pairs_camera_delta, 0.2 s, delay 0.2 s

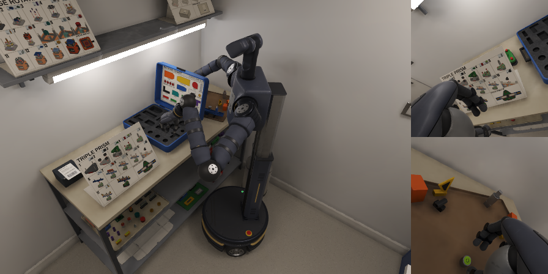R -40 -326 2160, 2 75 66, 90 -30 32, 34, tips 15 22 124, 24 71 125, 7 71 125, -10 40 66, -22 39 59. L -174 -33 1293, -2 77 64, 94 22 -24, 21, tips 15 -29 125, 24 -65 125, 7 -65 125, -10 -41 66, -21 -39 60. Base. Camera 1192, 2 -77 -64

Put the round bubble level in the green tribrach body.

R: position x=+1 y=+16 z=+12 rotation rx=+0.0 ry=+0.4 rz=+0.3 grip=-2 thumb thumb_x=+0 thumb_y=+2 thumb_z=+0 index index_x=+0 index_y=-2 index_z=+0 middle middle_x=+0 middle_y=-2 middle_z=+0 ring ring_x=+0 ring_y=-1 ring_z=+0 little little_x=+0 little_y=+0 little_z=+0 | L: position x=+0 y=+0 z=+0 grip=+1 thumb thumb_x=+0 thumb_y=+0 thumb_z=+0 index index_x=+0 index_y=+0 index_z=+0 middle middle_x=+0 middle_y=+0 middle_z=+0 little little_x=-1 little_y=+0 little_z=-1 | base forward=+0 left=+0 turn_left=+0.0
